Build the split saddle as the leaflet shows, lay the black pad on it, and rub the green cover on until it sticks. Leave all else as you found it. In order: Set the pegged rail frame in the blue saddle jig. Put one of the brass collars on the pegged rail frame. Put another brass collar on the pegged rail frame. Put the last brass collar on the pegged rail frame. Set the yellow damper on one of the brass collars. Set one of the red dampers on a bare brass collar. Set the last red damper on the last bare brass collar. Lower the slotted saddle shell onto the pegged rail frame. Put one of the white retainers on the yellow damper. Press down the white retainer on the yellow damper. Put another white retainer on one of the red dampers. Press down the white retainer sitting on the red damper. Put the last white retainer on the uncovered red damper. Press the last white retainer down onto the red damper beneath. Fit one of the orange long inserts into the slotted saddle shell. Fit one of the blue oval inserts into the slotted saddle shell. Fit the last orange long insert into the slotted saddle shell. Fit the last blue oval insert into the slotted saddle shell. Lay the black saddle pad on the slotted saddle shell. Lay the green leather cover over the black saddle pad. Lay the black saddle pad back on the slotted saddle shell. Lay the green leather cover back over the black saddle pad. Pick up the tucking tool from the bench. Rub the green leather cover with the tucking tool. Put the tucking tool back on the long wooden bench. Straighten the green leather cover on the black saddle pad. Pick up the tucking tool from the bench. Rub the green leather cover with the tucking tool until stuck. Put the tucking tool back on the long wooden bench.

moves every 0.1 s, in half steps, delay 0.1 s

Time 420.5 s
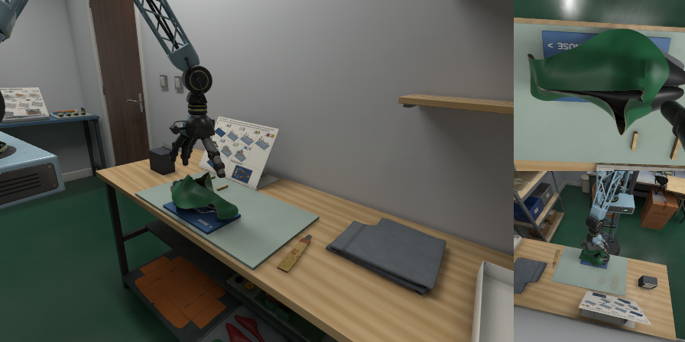C521 R456580460501600499425502566152t500389665i530611666m500578678r470609667e393416435

R498508499t500499499i500505498r500504498
Ri500504497r500505497
Ri500506496r500505497
R499502502i500506496r500505497
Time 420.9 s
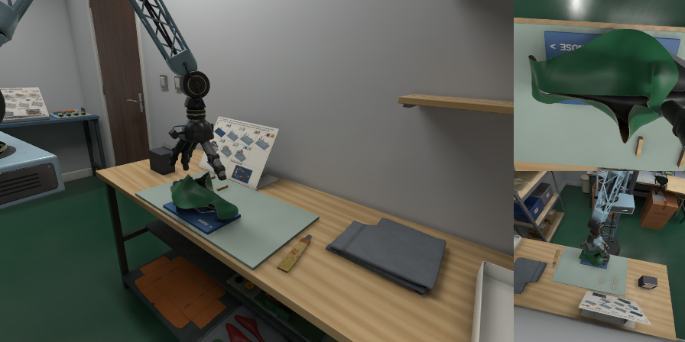C521 R456581460503600497425504566152t500388664i530616663m500578678r470615663e393417436

R500520500r500504497
R500538500i500503497r500504497
R499546502i500502498r500504497
R496542502
